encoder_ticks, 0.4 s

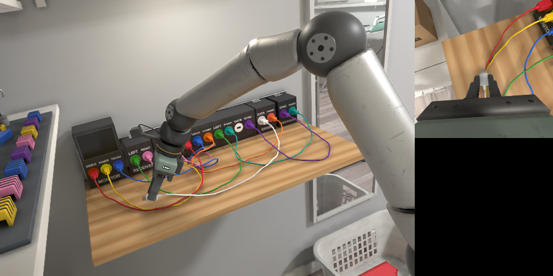R joints 2 25 14 95 23 42 -61, 622 174 55, 28 41 -86, 83 -56 0, 19. Torso joints 460. Base. Camera -17 473 482, 72 -57 -40, -66 -73 -15
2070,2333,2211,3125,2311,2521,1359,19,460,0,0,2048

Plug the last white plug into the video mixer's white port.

2109,2272,2151,3173,2315,2495,1451,0,460,0,0,2048
